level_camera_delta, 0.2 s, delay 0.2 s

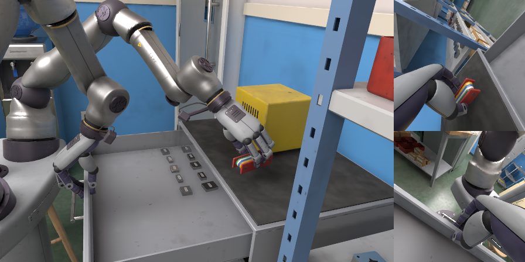R -264 456 625, 15 99 5, -93 16 -32, 7, tips 17 31 137, 23 54 137, 6 55 136, -12 54 134. L 155 367 669, 43 87 22, -56 7 83, 31, tips 16 -29 137, 25 -75 138, 5 -77 138, -14 -71 134. Camera 525, 2 41 91, 100 -4 0

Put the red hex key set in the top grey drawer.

R500500500500500500493t504537485i499482491m500496498r501492496 L441498491505532503485t502477493i499517495m500508498r500500500
